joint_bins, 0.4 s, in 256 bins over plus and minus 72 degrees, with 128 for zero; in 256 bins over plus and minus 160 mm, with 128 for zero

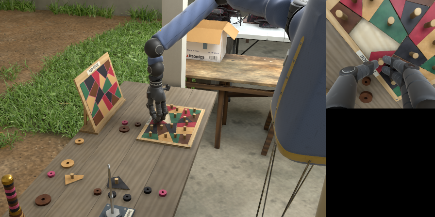R joints 93 59 -122 106 -61 -7 -1, 659 -447 39, 1 -1 -100, -71 70 -1, 7, tips 0 -16 176, 15 14 179, -15 14 178. Torso joints 834. Base. Camera 358 1130 966, 15 -87 -48, -99 -17 0

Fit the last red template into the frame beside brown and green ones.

128 128 128 128 128 128 128 16 128 126 129 128 132 129 128 130 128 128 128 128 128
